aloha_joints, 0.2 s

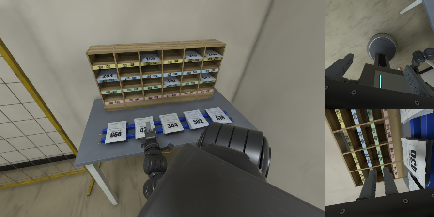R joints -13 5 -17 134 65 -14 64, 417 -421 911, 72 -70 0, 0 0 -100, 17. L joints 162 20 -100 114 -72 68 -171, 300 119 1289, 0 0 -100, 0 -100 0, 110. Torso joints 694. Base. Head -57 39. Camera 97 -72 1401, 43 -65 -63, -83 -55 0
[2.825, 0.352, -1.740, 1.989, -1.259, 1.182, -2.976, 1.00, -0.228, 0.091, -0.297, 2.336, 1.141, -0.248, 1.109, 0.15, 0.694, 0.000, 0.000, 0.000, -0.986, 0.680]

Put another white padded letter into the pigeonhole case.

[2.824, 0.351, -1.740, 1.988, -1.259, 1.181, -2.976, 1.00, -0.263, 0.067, -0.326, 2.313, 1.135, -0.186, 1.134, 0.15, 0.694, 0.000, 0.000, 0.000, -0.986, 0.680]
